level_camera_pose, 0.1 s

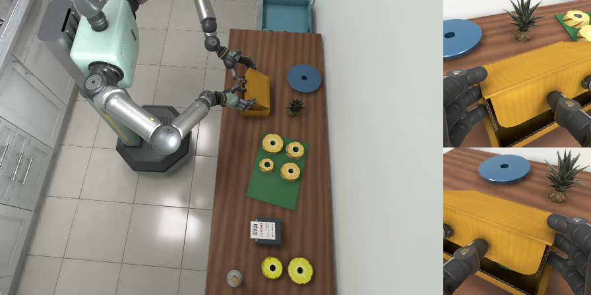R 113 1209 730, 81 48 34, 40 -4 -91, 67, tips 0 -40 144, 23 39 147, 0 45 147, -23 38 147. L 120 1209 860, 76 48 -43, -50 4 -86, 67, tips 0 41 145, 23 -39 146, 0 -44 147, -23 -39 146. Base. Camera 1333, -1 93 36, 100 1 0
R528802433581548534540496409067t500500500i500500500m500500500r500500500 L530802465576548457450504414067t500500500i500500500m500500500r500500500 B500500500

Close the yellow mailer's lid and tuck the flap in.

R527804433583546531538492408052t500505500i500497500m500497500r500497500 L529805464579547460451508413052t500494499i500503500m500504500r500503500
